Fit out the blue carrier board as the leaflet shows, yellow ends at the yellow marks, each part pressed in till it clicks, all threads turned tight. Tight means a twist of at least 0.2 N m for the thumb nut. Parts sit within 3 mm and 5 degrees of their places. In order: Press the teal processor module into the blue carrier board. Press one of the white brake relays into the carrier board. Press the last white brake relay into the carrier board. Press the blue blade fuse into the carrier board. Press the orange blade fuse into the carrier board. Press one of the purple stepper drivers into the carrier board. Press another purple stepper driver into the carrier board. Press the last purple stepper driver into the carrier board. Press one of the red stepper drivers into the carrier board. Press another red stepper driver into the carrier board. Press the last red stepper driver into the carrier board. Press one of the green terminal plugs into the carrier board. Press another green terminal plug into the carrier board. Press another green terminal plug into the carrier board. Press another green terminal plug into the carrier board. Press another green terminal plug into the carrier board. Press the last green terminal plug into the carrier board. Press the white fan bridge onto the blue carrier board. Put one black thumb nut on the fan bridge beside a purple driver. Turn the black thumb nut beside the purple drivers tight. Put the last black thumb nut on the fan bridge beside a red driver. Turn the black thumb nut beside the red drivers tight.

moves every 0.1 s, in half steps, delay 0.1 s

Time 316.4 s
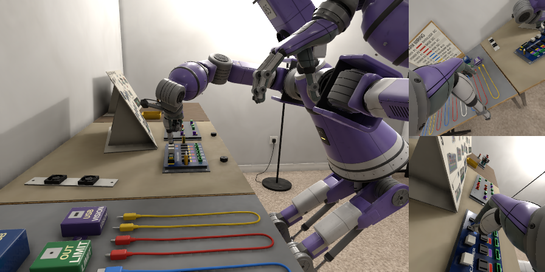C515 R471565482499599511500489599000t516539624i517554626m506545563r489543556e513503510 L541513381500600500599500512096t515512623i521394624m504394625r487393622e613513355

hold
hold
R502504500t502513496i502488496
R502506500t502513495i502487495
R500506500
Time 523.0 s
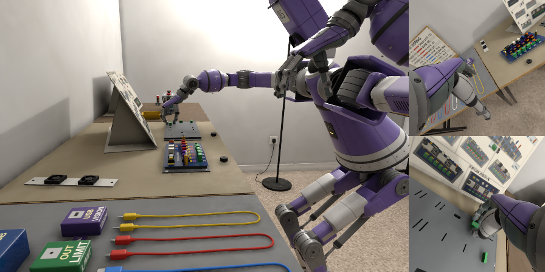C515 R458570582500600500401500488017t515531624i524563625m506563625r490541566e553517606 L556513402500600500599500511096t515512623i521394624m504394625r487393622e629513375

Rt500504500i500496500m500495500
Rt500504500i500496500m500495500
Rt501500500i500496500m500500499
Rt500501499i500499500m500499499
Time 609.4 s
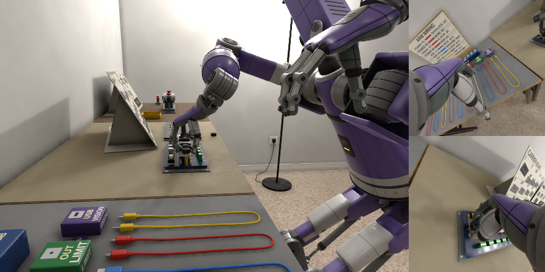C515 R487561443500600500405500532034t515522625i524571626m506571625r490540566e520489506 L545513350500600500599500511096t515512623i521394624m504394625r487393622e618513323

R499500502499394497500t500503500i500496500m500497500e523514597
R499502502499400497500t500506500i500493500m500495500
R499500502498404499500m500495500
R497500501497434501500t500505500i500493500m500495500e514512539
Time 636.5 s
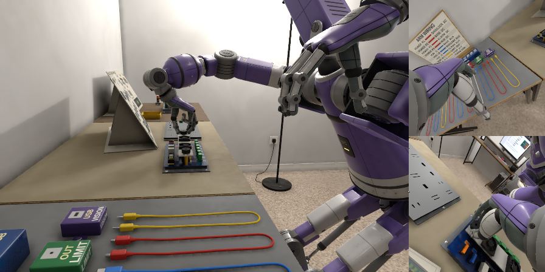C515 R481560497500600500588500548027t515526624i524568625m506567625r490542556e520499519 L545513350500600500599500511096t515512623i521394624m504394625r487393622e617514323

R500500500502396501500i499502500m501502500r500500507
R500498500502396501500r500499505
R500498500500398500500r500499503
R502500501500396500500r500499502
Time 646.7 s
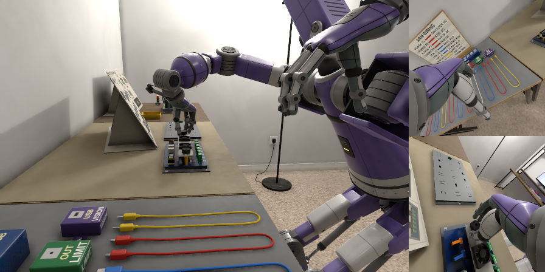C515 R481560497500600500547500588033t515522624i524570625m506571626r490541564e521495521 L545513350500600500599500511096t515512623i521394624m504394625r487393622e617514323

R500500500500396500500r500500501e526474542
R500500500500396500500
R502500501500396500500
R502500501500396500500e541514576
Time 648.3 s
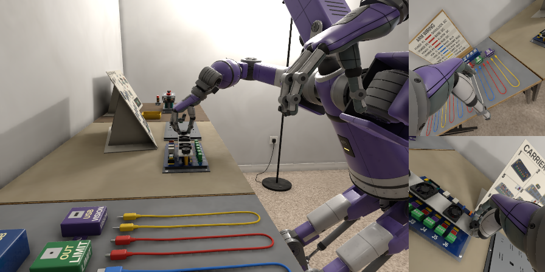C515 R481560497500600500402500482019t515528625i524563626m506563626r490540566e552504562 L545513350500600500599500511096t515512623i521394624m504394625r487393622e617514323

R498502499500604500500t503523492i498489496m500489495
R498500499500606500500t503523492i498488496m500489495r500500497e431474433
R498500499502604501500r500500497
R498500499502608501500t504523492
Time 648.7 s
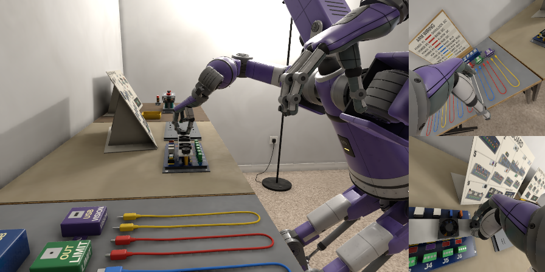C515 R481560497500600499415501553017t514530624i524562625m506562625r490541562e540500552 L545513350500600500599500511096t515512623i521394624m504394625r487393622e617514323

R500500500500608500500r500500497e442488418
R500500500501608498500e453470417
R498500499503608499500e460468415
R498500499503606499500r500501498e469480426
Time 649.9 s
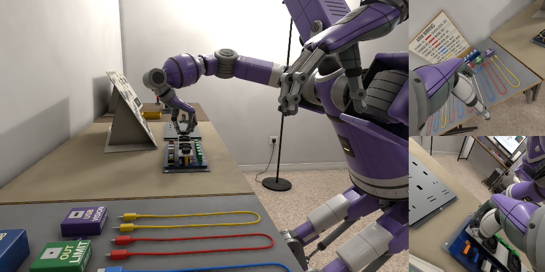C515 R481560496500600500597500523017t515530624i524562625m507561625r490543556e520498518 L545513350500600500599500511096t515512623i521394624m504394625r487393622e617514323

R499500502500562500500
R499500502498526499500
hold
hold
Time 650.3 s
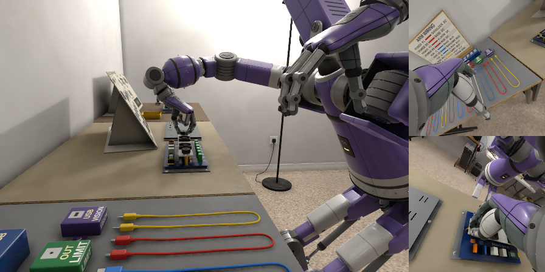C515 R481560496501600500599499486017t515530624i524562625m507561625r490543556e521500522 L545513350500600500599500511096t515512623i521394624m504394625r487393622e617514323

R501498503499496502500t504518494i498491497m499492497
R501498503499494502500t501506498i499497499m500497499
R499498502500492500500t500499500i500501500m500501500
R499498502498484499500t500499500i500501500
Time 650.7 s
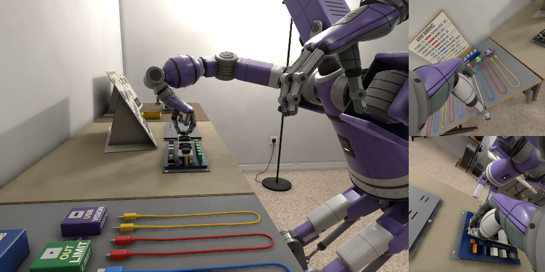C515 R481560496500600500599500488018t515529624i524563625m506562625r490543556e521500523 L545513350500600500599500511096t515512623i521394624m504394625r487393622e617514323

R499498502500452500500t500499500i500502500m500502500
R499500502500418500500t500498500i500502500m500502500e495482472
R500500500500400500500t500495500i500506500m500506500r500499502
R500500500500398500500t500495500m500508499r500499505
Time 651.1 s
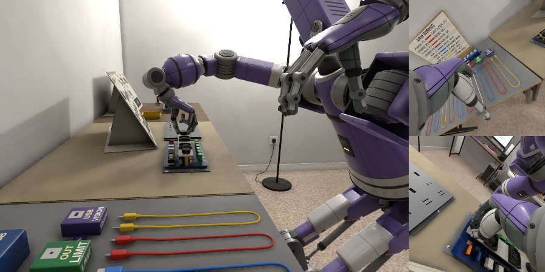C515 R481560497500600500595500531023t515527624i524565625m506565625r490543556e520499519 L545513350500600500599500511096t515512623i521394624m504394625r487393622e617514323

R500500500500398500500m500506500r500497506
R498498499500398500500t500499500r500498507
R501500498500396500500r500499505e519468526
R501500498500394500500m500499500r500500504
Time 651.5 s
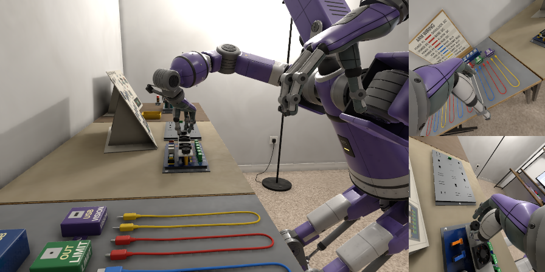C515 R481560497500600500547500588033t515523624i524570625m506572625r490540563e522494520 L545513350500600500599500511096t515512623i521394624m504394625r487393622e617514323

R500500500500396500500
R500500500500400500500
R502500501500398500500e534502567
R502500501500396500500e540528585
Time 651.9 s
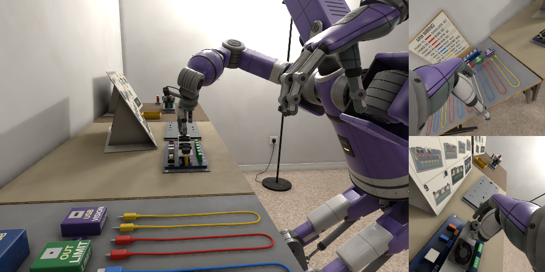C515 R481560497500600500473500596033t515523624i524570625m506571625r490540566e527489529 L545513350500600500599500511096t515512623i521394624m504394625r487393622e617514323

R500500500498396499500e547542592
R500500500500396500500e555544589
R500500500500396500500
R500500500498398499500t500503500i500497500m500497500e567544577
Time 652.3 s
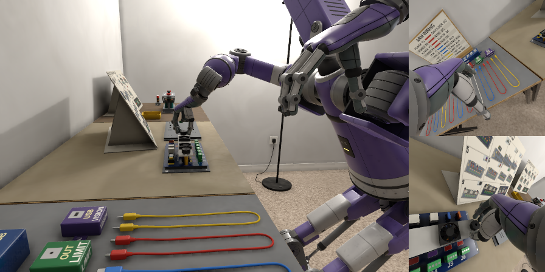C515 R481560496500600501413500549033t515523624i524570625m506571625r490540566e537495547 L545513350500600500599500511096t515512623i521394624m504394625r487393622e617514323

R499500502498398499500t500505500i500495500m500495500
R498502504497402501500i500495500m500495500
R498500504497436501500t500504500i500495500m500495500
R499500502497472501500t500504500i500495500m500495500
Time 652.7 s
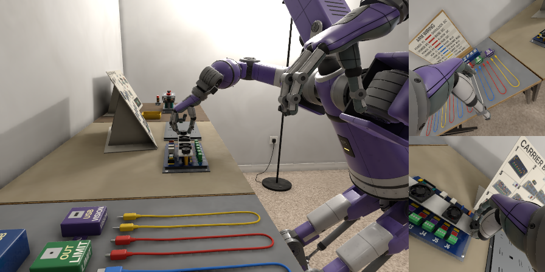C515 R481560497500600501402500480023t515527624i524566625m506566625r490540566e550503560 L545513350500600500599500511096t515512623i521394624m504394625r487393622e617514323

R499502502498496499500t500504500i500495500m500495500
R499502502498512499500t500499500i499494500m500500499
R500502500501550498500t500505499i499497499m500497499
R500502500501586498500t501514496i498494497m500493497r500500498
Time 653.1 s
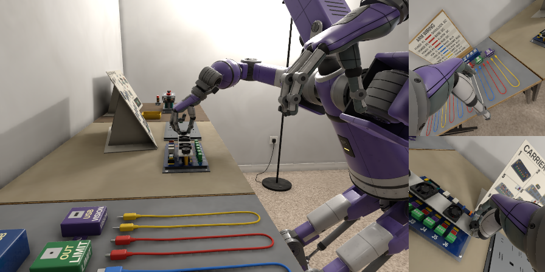C515 R481560497500600500402500482020t515528625i524562626m506564625r490540566e552504562 L545513350500600500599500511096t515512623i521394624m504394625r487393622e617514323

R500502500500602500500t502522493i498490496m499489496r500500497e437474444
R500502500500608500500t503523492i498489496m499489495
R499500502500606500500i498488496m499489495r500500497
R499500502502606501500m500489496r500500497e436486422
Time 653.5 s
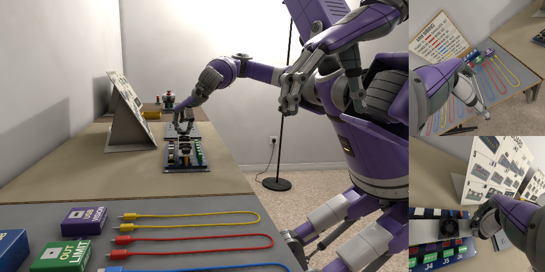C515 R481560496500600499415500553017t514530624i524562625m506563625r490540563e540500551 L545513350500600500599500511096t515512623i521394624m504394625r487393622e617514323

R499500502503606499500e442486418
R500500500501604498500m500490496r500500497e454474419
R500502500500608500500e461470418
R500500500502606501500e470474424
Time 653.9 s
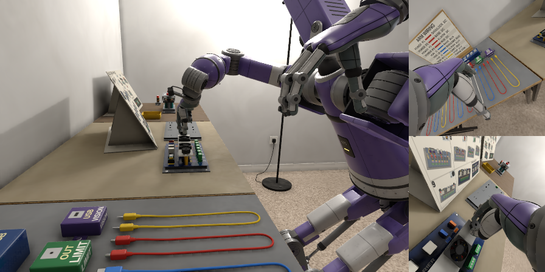C515 R481560497500600500478501597016t515530624i525561625m506562625r490540560e528496535 L545513350500600500599500511096t515512623i521394624m504394625r487393622e617514323

R499500502502606501500r500501498
R499500502500604500500e481502453
R500500500500604500500
R500500500500606500500r500501498e486516472
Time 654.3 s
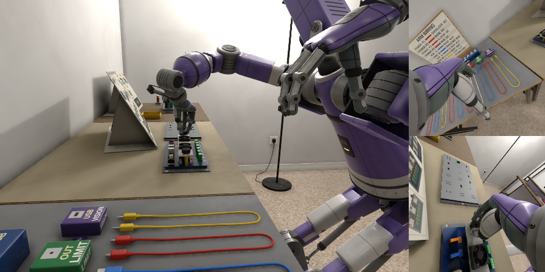C515 R481560497500600500554500584016t514530624i524561625m506562625r490541557e522494522 L545513350500600500599500511096t515512623i521394624m504394625r487393622e617514323

R500500500500602500500
R500500500499606502500
R500500500499606502500
R500500500500598500500
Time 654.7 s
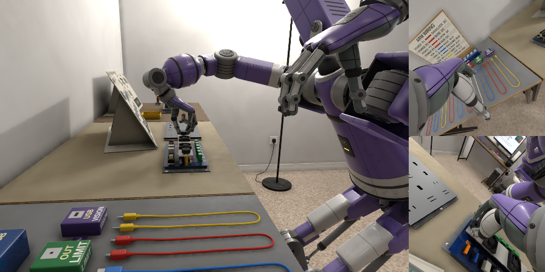C515 R481560497500600500599500513016t514530624i524561625m506562625r490542556e520500520 L545513350500600500599500511096t515512623i521394624m504394625r487393622e617514323

R500500500500560500500
R500500500500524500500
hold
hold
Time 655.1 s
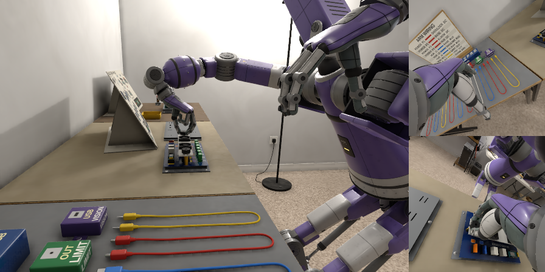C515 R481560497500600500599500485016t514530624i525561625m506562625r490542556e521501523 L545513350500600500599500511096t515512623i521394624m504394625r487393622e617514323

R500500500500496500500t502517495i498491497m500492497r500501500
R500500500500492500500t501506499i499497499m500497499
R500500500500492500500t500499500i500501500m500501500r500499500
R500502500500484500500t500499500i500501500m500501500r500499500
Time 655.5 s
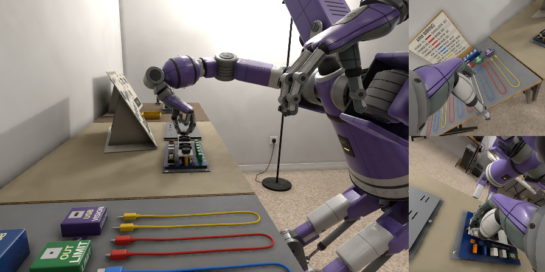C515 R481560497500600500599500489018t515529624i524562625m506562625r490543556e521501523 L545513350500600500599500511096t515512623i521394624m504394625r487393622e617514323

R500502500500452500500t500498500i500502500m500502500e494490478
R500502500500416500500i500502500m500502500
R500500500500400500500t499495500i500506500m500506500r500500502
R500500500500396500500t500494500i500507500m500506500r500499505
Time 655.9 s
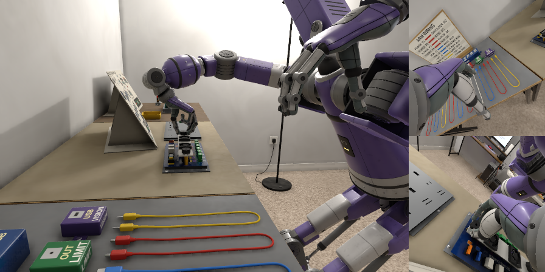C515 R481560497500600500595500531023t515527624i525564625m505565625r490542556e520499519 L545513350500600500599500511096t515512623i521394624m504394625r487393622e617513323

R500498500502396501500t500495500i499505500m501505500r500499505e511468505
R500498500502398501500t500499500r500499506
R500500500500398500500r500499506
R500500500500396500500t500501500e524470536
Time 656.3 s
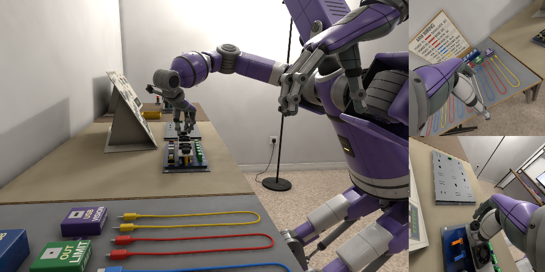C515 R481560497500600500547500588033t515522624i524570625m506571625r490541562e522494520 L545513350500600500599500511096t515512623i521394624m504394625r487393622e617514323

R500500500500398500500
R500500500500396500500
R501500498498398499500e535502570
R503500499500396500500e540528585
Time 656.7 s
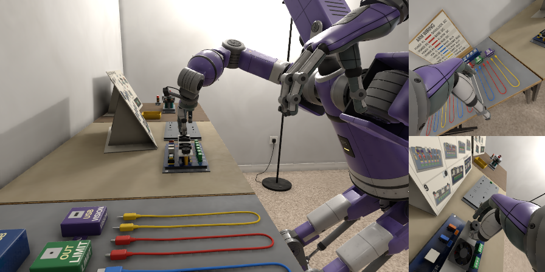C515 R481560497500600500472500596033t515523624i524570625m506571625r490540566e527489529 L545513350500600500599500511096t515512623i521394624m504394625r487393622e617514323

R500500500500396500500e544546589
R499500502500398500500
R499500502498400499500
R502500501498396499500t500503500i500497500m500497500
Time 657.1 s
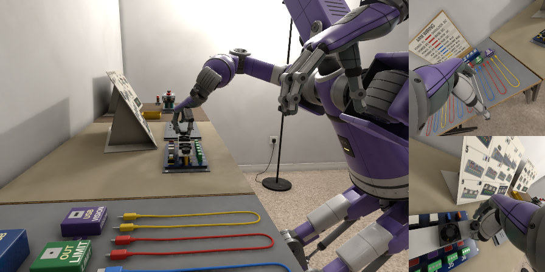C515 R481560496500600501413500549033t515523624i524570625m506571625r490540566e537495547 L545513350500600500599500511096t515512623i521394624m504394625r487393622e617514323

R500500500497398501500t500505500i500495500m500495500e567550568
R499500502497402501500t500505500i500495500m500495500
R498500506499436502500t500505500i500495500m500495500
R498500504498474499500t500505500i500495500m500495500
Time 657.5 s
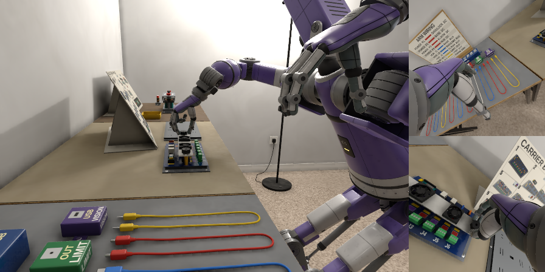C515 R481560497499600501402500480023t515527624i524566625m506566625r490540566e550504561 L545513350500600500599500511096t515512623i521394624m504394625r487393622e617514323

R499502502498498499500t500499500i500495500m500495500
R498502499498512499500t500501500i500499500m500499500
R500502500501548498500t501510497i499496498m500496498r500500499
R500502500501584498500t502520494i499493497m499493496r500500497
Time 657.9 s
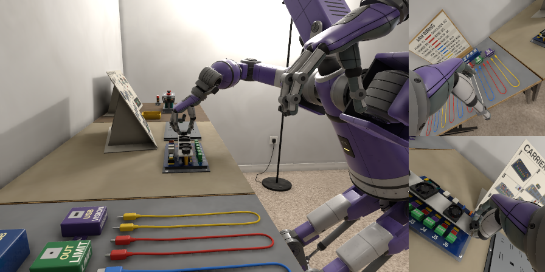C515 R481560497500600500402500482021t515527625i524563626m507563626r490540566e551505562 L545513350500600500599500511096t515512623i521394624m504394625r487393622e617514323

R500502500500602500500t503524492i498489496m499489495e437474444
R499500502500606500500t502523492r500500497
R499500502502608501500r500500497e430474424
R499500502502608501500e435474418
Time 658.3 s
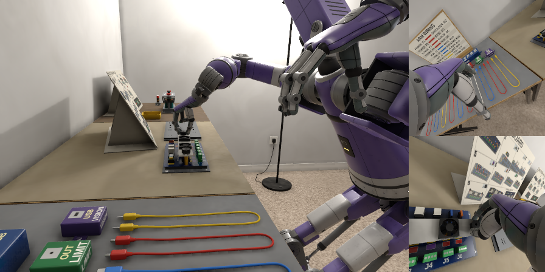C515 R481560496500600499420501561017t515530624i524562625m506563625r490540562e536499548 L545513350500600500599500511096t515512623i521394624m504394625r487393622e617514323

R499500502502608501500r500500497
R499500502501606498500e452486420
R500500500501606498500r500501497e462474421
R500500500502606501500e470474424
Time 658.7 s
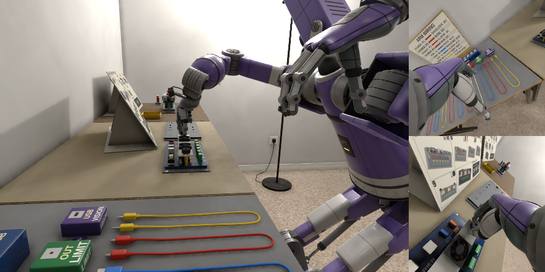C515 R481560496500600499478501598017t515530624i524562625m506563625r490540559e528497535 L545513350500600500599500511096t515512623i521394624m504394625r487393622e617514323

R499500502502604501500
R501500503500604500500r500501499e480500450
R502500501500604500500
R500500500500606500500
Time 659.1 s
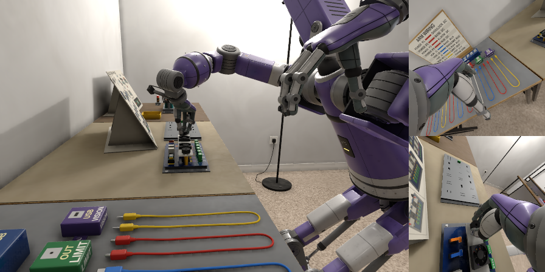C515 R481560497500600500553500585017t515530624i524562625m506563625r490541557e522494522 L545513350500600500599500511096t515512623i521394624m504394625r487393622e617514323

R500500500500604500500r499501499
R502500501500606500500e497520503
R502500501500604500500
R500500500500596500500
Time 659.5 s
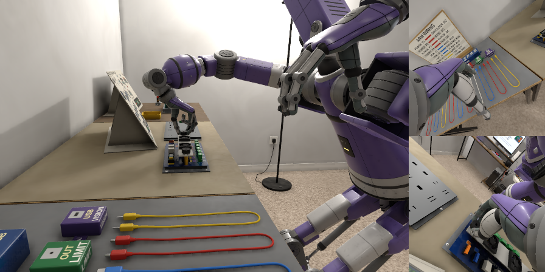C515 R481560497500600500598500522017t515530624i524562625m506563625r489543556e520499519 L545513350500600500599500511096t515512623i521394624m504394625r487393622e617514323

R500500500500560500500
R500500500500522500500
Rt503519494i499492498m500491496r500501500
Rt503515495i499494498m500492497
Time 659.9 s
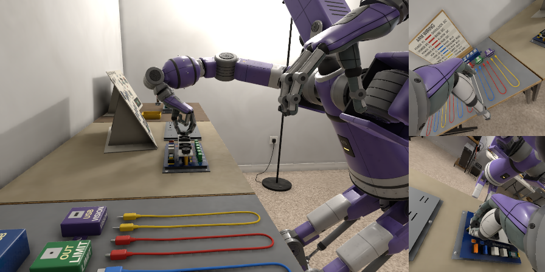C515 R481560497501600500599499486017t514530624i524562625m506563625r489543556e521501523 L545513350500600500599500511096t515512623i521394624m504394625r487393622e617514323

Rt502512497i499495499m500494498
R500500500499496502500t500504499i499498499m500498499r500499500
R500498500499494502500t499500500i499500500m499500500r500499500
R500498500500492500500t500499500i500501500m500501500
R500500500500486500500t500499500i500502500m500502500
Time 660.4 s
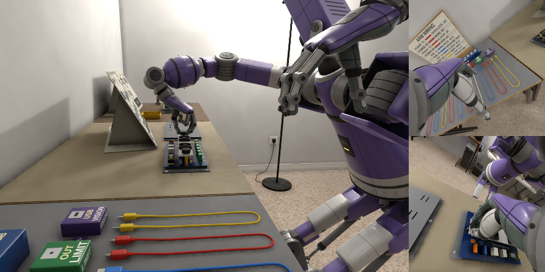C515 R481560497500600500599500488020t515529624i524563625m506564625r489543556e521501523 L545513350500600500599500511096t515512623i521394624m504394625r487393622e617514323

R500500500500452500500t500498500i500502500m500503500
R500500500500418500500t500495500i500506500m500506500r500499502
R501500498500400500500t500494500r500499505e495478476
R501500498500394500500t500496500r501498506
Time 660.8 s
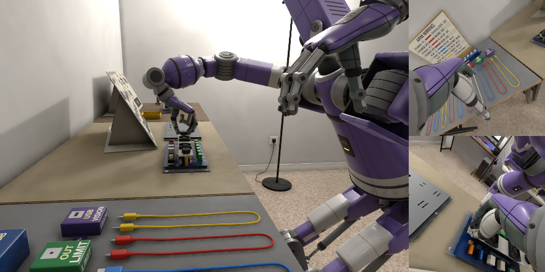C515 R481560497500600500598500521025t515526624i523566625m506567625r489542556e520500520 L545513350500600500599500511096t515512623i521394624m504394625r487393622e617513323

R500498500502398501500t500499500i500502500r501498506
R500500500502396501500r501499505
R500500500500398500500i500501500r500500504e519468526
R500500500500398500500
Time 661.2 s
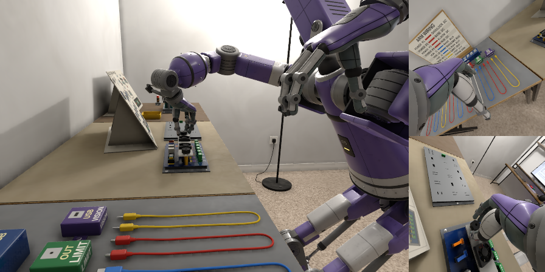C515 R481560497500600500554500584033t515522624i524570625m506571625r490540563e522494520 L545513350500600500599500511096t515512623i521394624m504394625r487393622e618513323

R500498500500396500500
R500500500500396500500
R502502501500398500500e534502567
R502500501500398500500e540524580
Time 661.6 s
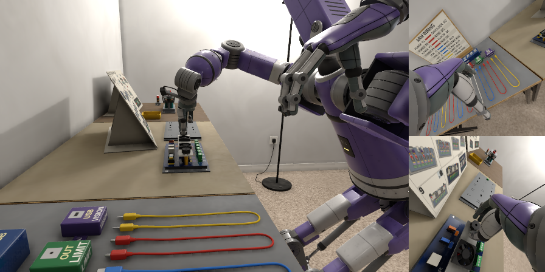C515 R481560497500600500481500598033t515523624i524571625m506571625r490540566e527489529 L545513350500600500599500511096t515512623i521394624m504394625r487393622e617514323

R500500500500398500500e547536588
R500500500500396500500e556546592
R500500500500398500500
R499500502498398499500t500503500i500497500m500497500
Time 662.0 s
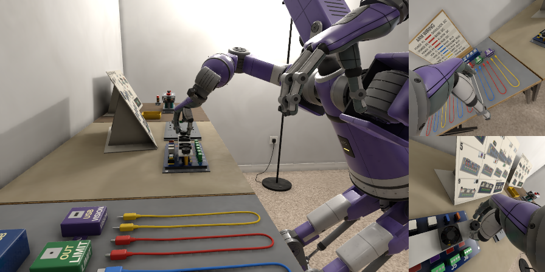C515 R481560496500600500418500558033t515523624i524571625m506571625r490540566e537496547 L545513350500600500599500511096t515512623i521394624m504394625r487393622e617514323

R499500502498396499500t500505500i500495500m500495500
R499500502497402501500t500505500i500495500m500495500
R499500502497436501500t500505500i500495500m500495500
R499500502497472501500t500505500i500495500m500495500
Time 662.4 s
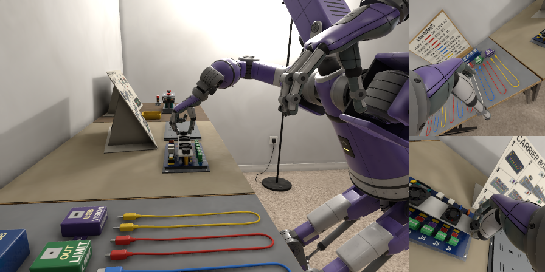C515 R481560496500600501401500487025t515527624i524567625m506567625r490540566e550502560 L545513350500600500599500511096t515512623i521394624m504394625r487393622e617514323

R499502502498496499500t500505500i500495500m500495500
R499502502498512499500t500499500i500499500m500497500
R500502500499548497500t501513496i499494498m500494497r500500499
R500502500501586498500t503525491i498488496m500489495r500500497
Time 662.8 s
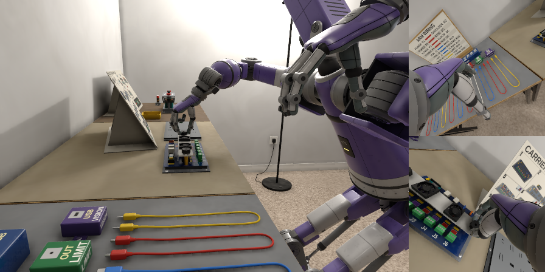C515 R481560497499600500403499478020t515528625i524564626m506563626r490540566e552504562 L545513350500600500599500511096t515512623i521394624m504394625r487393622e617514323

R498500499500604500500t504534485i497483493m499485492
R498500499500608500500r500500497
R498500499502608501500t505533486i497483494m499485493r500500497
R498498499502608501500e432474414
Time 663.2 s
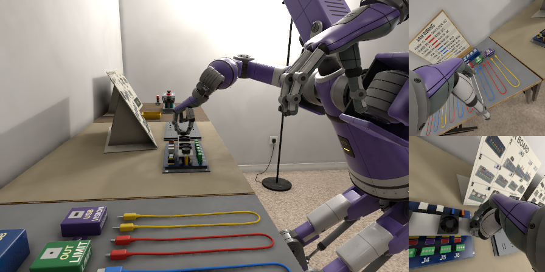C515 R481560497500600499410501544016t514531624i523563625m505561625r490540563e540501552 L545513350500600500599500511096t515512623i521394624m504394625r487393622e617514323

R497498501502606501500r500500497
R497500501503610499500e449478415
R499500502501610498500t506533485r500501497e459474417
R499498502500608500500e469476426
